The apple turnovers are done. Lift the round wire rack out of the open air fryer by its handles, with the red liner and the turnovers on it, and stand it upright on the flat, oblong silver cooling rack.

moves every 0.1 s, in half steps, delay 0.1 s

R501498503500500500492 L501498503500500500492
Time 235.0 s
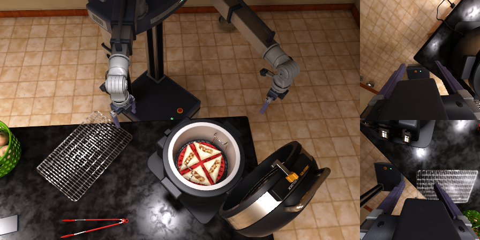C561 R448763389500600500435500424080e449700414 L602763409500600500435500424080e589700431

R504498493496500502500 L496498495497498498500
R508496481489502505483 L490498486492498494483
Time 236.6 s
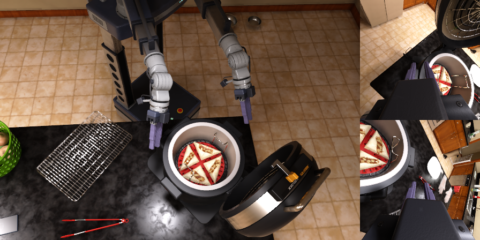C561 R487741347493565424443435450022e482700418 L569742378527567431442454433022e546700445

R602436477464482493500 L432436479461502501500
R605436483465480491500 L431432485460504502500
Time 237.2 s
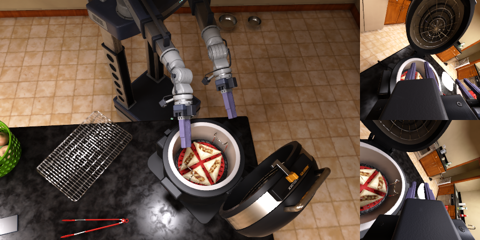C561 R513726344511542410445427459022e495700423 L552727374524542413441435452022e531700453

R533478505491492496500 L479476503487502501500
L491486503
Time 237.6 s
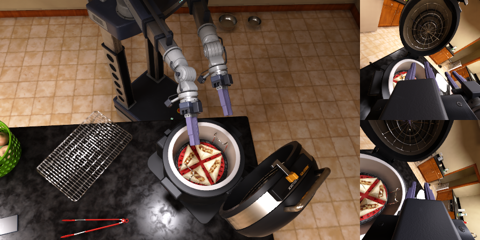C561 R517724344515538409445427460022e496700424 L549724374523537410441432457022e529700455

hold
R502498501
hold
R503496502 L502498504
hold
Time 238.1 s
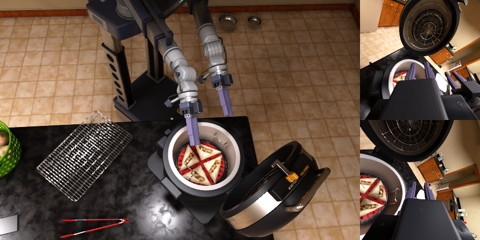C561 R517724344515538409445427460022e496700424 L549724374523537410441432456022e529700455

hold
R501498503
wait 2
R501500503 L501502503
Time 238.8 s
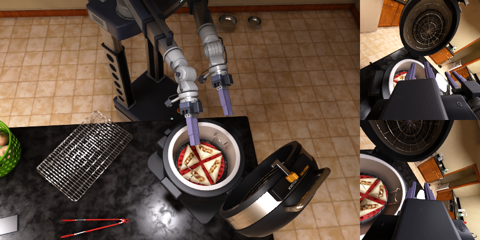C561 R517726344515538409445427460022e496701424 L549725374523538410441432456022e530701455

R502542501e501540498 L502540501e500540500
R502554501e502548497 L502552501e499548497
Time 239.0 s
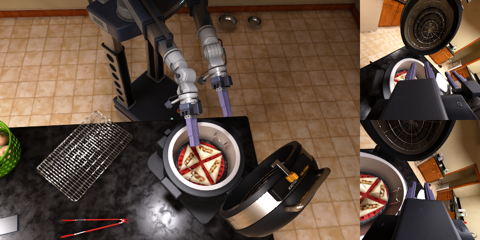C561 R517729344515538409445427460022e496705424 L549729374523538410441432456022e530705455

R502558501e502548497 L502560501e501548496
R501556503e501548498 L501558503e499548497
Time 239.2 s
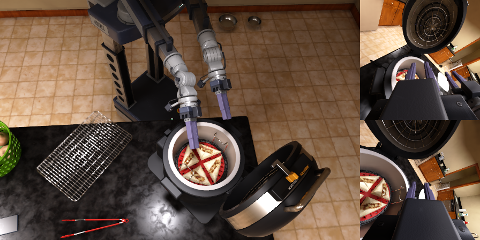C561 R517735344515539409445427459022e496710423 L549734374523539411441432456022e530710455

R501550503e500548500 L501550503e500548500
R501548503e500548500 L501548503e500548500
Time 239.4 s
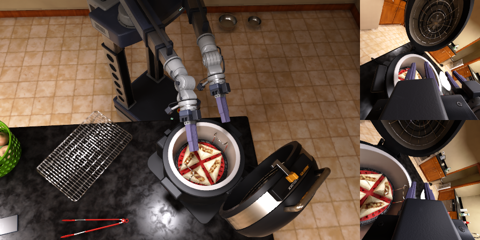C561 R517741344515540409445427459022e496715423 L549741374523539411441433456022e530715455

R501550503e501548498 L501550503e500548500
R501550503e501548498 L501550503e500548500
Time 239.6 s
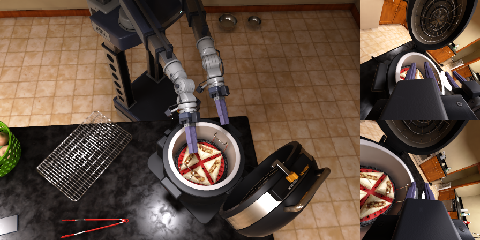C561 R517745344515540409445427459022e496720423 L549745374523539411441433455022e530720455

R502550501e501548498 L500550500e500548500
R502550501e501548498 L500552500e499548497
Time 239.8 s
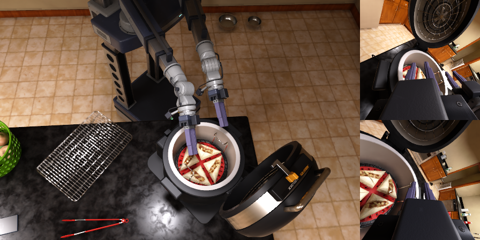C561 R517751344515540409445427459022e496725423 L549751374523539411441432456022e530725455

R502548501e500548500 L501548503e500548500
R501536503e501546503 L501538503e499546504
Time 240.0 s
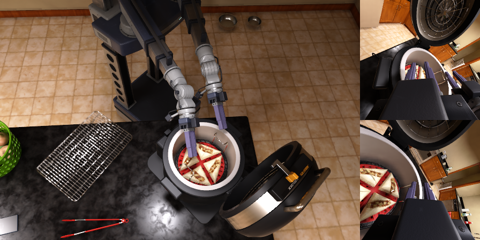C561 R517755344515539409445427459022e496730423 L549755374523539411441432456022e530730455

R501520503e501530503 L501522503e501530503
R501506503
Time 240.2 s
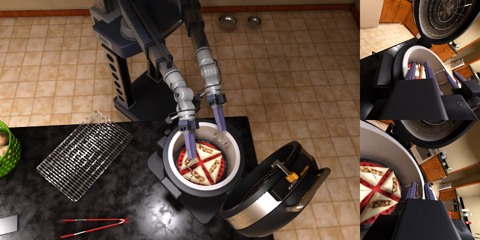C561 R517758344515538409445427460022e496734424 L549758374523538410441432456022e530734455

hold
hold
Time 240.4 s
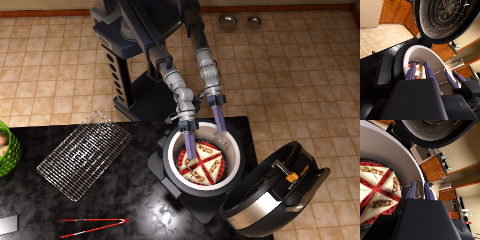C561 R517758344515538409445427460022e496734424 L549757374523538410441432456022e530734455

hold
R497508491503500502500 L499508490503500502500
R494516479508500503500 L497518479509500504500
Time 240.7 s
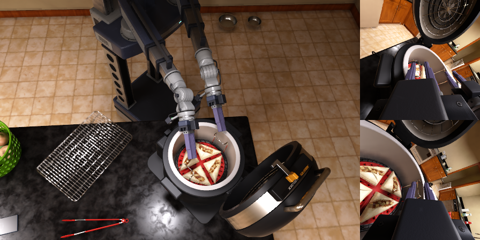C561 R517758344515539409445427459022e496734423 L549758374523538411441432456022e530734454

R494526469513500502500 L496528471514500504500
R493530467515500503500 L497530469517500504500
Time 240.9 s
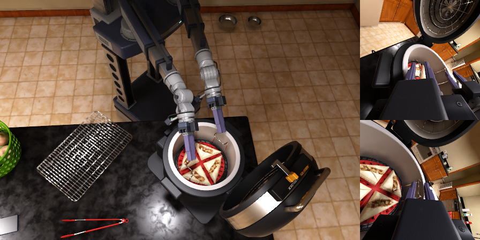C561 R516761341515543411446428456022e496734419 L548761371522543412442433453022e530734450

R493528471515500503500 L497528472515500503500
R494524477513500502500 L497524476512500503500
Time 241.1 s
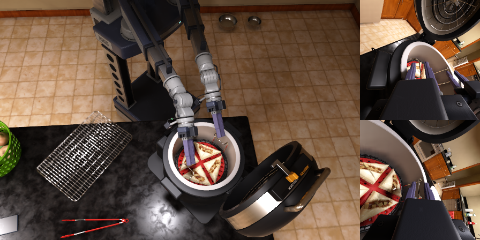C561 R516763338514547413446430453022e496734414 L548763368522547414443435450022e530734445

R497518483511502502500 L498518484511500502500
R498512489506500502500 L499512490508500503500
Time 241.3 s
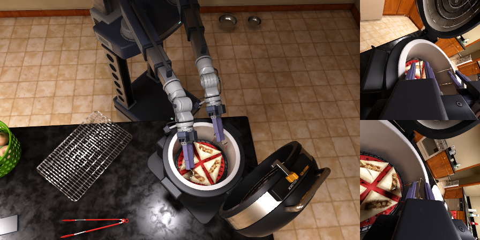C561 R515766335514551415447432450022e496734411 L548766365521551417444437447022e530734442

L501506496
R500500500500500500500
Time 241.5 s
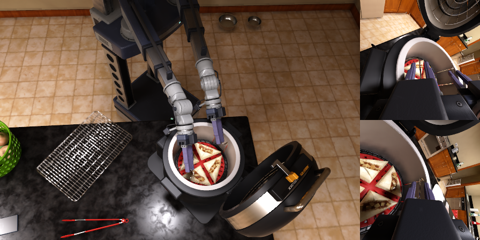C561 R515767334514553416447432449022e496734410 L548767365521553418444437446022e530734441

hold
R501498503500500500478 L501498503500500500478
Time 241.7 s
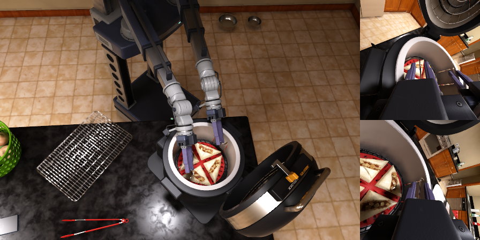C561 R515767334514553416447432449022e497734410 L548767364521553418444437446022e530734441

hold
hold
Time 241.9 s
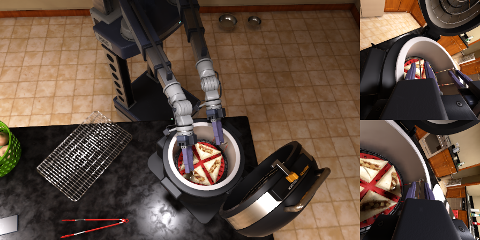C561 R515767334514553416447432449022e496734410 L548767364521553418444438445022e530734441

hold
hold
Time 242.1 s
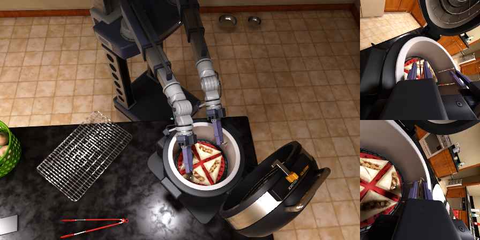C561 R515767334514553416447432449006e496734410 L548767364521553418444438445006e530734441

hold
hold
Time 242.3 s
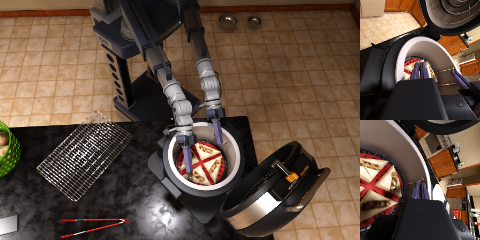C561 R515767334514553416447432449004e496734410 L548767365521553418445437445003e530734441

R502498501
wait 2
R502496501 L499494502
R502486501e500490500 L499486502e499490502
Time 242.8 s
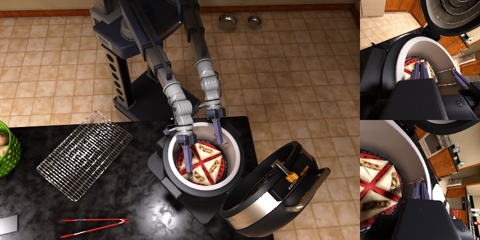C561 R515767334514553416447432449004e496734410 L548767365521553418445437445003e530734441

R502474501e500476500 L499472502e499476502
R501458503e500462500 L499456502e501462503
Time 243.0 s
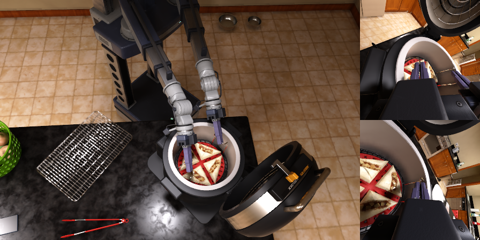C561 R515764334514553416447432449004e496732410 L548765364521554418445438445003e530732440

R499446504e499456502 L499444504e499456504
R501436506e499452504 L499434504e500452507
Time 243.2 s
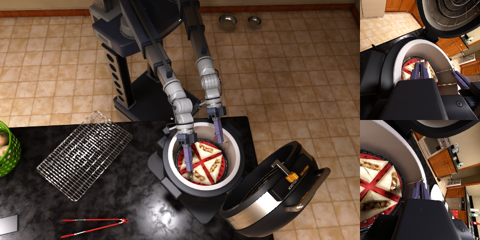C561 R515760334514552416447432449004e496727410 L548761364521553418445438445003e530727440

R502436504e499452504 L499432504e500452507
R501438503e501452503 L499434504500502500500e500452507
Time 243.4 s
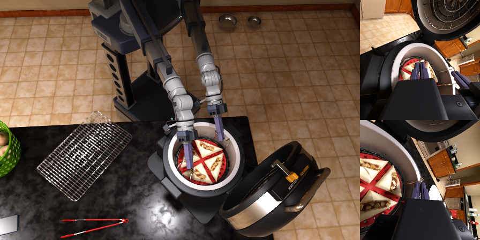C561 R515754334514551415447432450004e496722410 L548755364522552417444437446003e530722441

R501442503e500452500 L498440503e499452504
R501442503e500452500 L498440503e501452503
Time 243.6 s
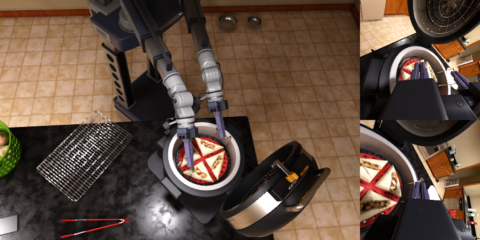C561 R515749334514551415447432450004e496717410 L548750364522552417444437446003e530717441

R501444503e500452500 L499442504e501452503
R502442504e500452500 L499440504e502452504
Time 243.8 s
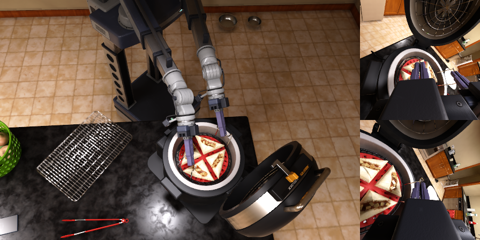C561 R515744334514551415447432450004e496712410 L548745364522552417445437446003e530712441

R501444503e500452500 L499442504e501452503
R501444503e500452500 L499442504e501452503
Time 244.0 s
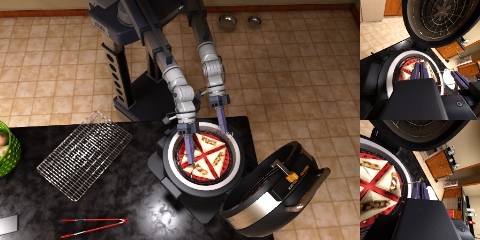C561 R515739334514551415447432450004e496707410 L548740364522552417445437446003e530707441

R501444503e500452500 L499442504e501452503
R499444504e500452500 L499442504e502452504
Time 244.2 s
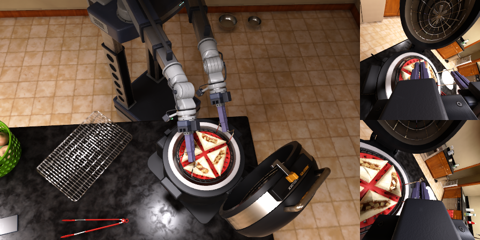C561 R515734334514551415447432450004e496702410 L548735364522552417445437446003e530702441

R502444504e500452500 L499442504e502452504
R502450504e501452498 L499446504e502452501
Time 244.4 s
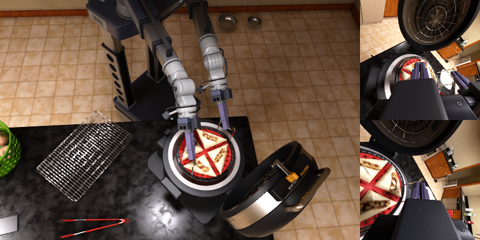C561 R515729334514551415447432450004e496697410 L548730364522552417445437446003e530697441

R502460504e501456496 L499456504e501456498
R501474503e501472496 L499470504e501472498
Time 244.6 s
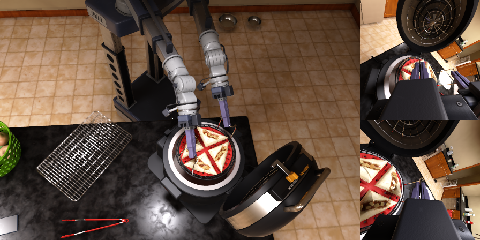C561 R515725334514553416447432449004e496692410 L548725364521553418445437445003e530692441

hold
R501496503
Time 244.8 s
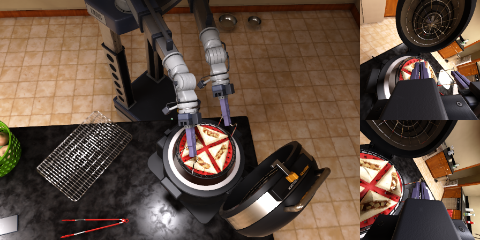C561 R515724334514553416447432449004e496691410 L548724364521553418445437445003e530691441

hold
hold
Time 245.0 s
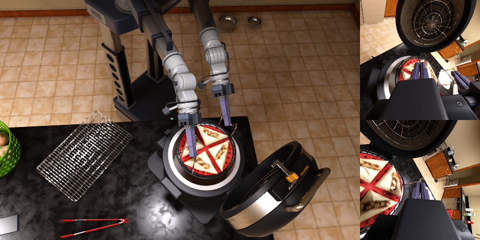C561 R515724334514553416447432449004e496691410 L548725364521553418445437445003e530691441

R487496508500504500500 L491494503498506499500
R471496512500508500500 L476494503498510499500
R449496519502512501500 L460494502498516499500
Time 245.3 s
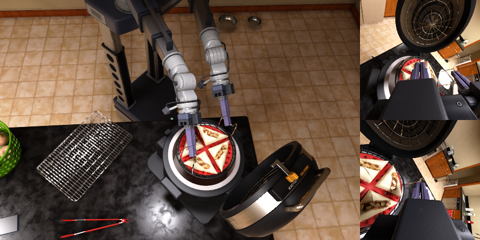C561 R513724334512552416446432450004e495691411 L547724364520553418444437446003e529691441

R431498524502516501500 L447494503498520499500
R415498530500522500500 L434494502498526499500
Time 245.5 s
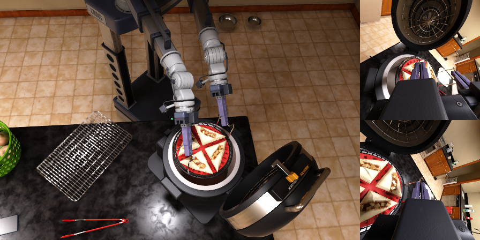C561 R506724337507553415443433453004e492691413 L541724364514553417440438450003e528691441

R400498534500526500500 L422494501498530499500
R392498539499530502500 L415494498498532499500
